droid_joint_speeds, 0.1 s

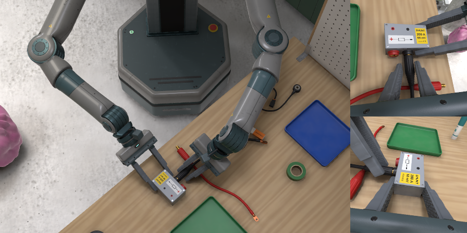R joints 73 32 -79 80 -115 35 12, 857 -78 22, 63 53 -57, 64 -77 0, 60. L joints 85 11 -85 42 -70 66 -19, 839 2 29, 12 -55 -82, -72 -62 31, 29. Torso joints 572. Camera 1385 -49 1739, -40 1 -92, 5 100 -1

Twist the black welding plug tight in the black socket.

[0.00, 0.00, 0.00, 0.00, 0.00, 0.00, 0.00, 0.61, 0.00, -0.06, 0.04, -0.17, 0.05, 0.08, -0.10, 1.00, 0.000]
